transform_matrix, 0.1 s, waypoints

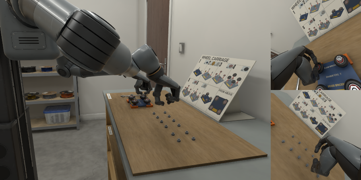R 510 -110 998, 0 0 -100, 98 19 0, 8, tips 17 29 108, 25 64 109, 6 43 75, -13 40 66. L 499 244 951, 0 0 -100, -95 -31 0, 0, tips 16 -34 107, 25 -57 109, 6 -44 68, -13 -40 60. Base. Camera 243 -835 1243, 19 95 -23, 98 -19 0
right matrix: -0.193 0.981 -0.003 0.510 0.981 0.193 0.000 -0.110 0.000 -0.003 -1.000 0.998; gripper: 0.008; thumb: 0.017 0.029 0.108; index: 0.025 0.064 0.109; middle: 0.006 0.043 0.075; ring: -0.013 0.040 0.066
left matrix: 0.310 -0.951 -0.003 0.499 -0.951 -0.310 0.004 0.244 -0.005 0.001 -1.000 0.951; gripper: 0.000; thumb: 0.016 -0.034 0.107; index: 0.025 -0.057 0.109; middle: 0.006 -0.044 0.068; ring: -0.013 -0.040 0.060
base: 0.000 0.000 0.000

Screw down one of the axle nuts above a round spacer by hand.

right matrix: -0.193 0.981 -0.003 0.509 0.981 0.193 -0.001 -0.110 -0.001 -0.004 -1.000 0.998; gripper: 0.009; thumb: 0.017 0.028 0.108; ring: -0.013 0.041 0.066
left matrix: -0.382 -0.924 0.001 0.501 -0.924 0.382 0.003 0.244 -0.003 0.001 -1.000 0.949; thumb: 0.019 -0.043 0.104; index: 0.024 -0.049 0.104; middle: 0.006 -0.044 0.065; ring: -0.013 -0.041 0.058
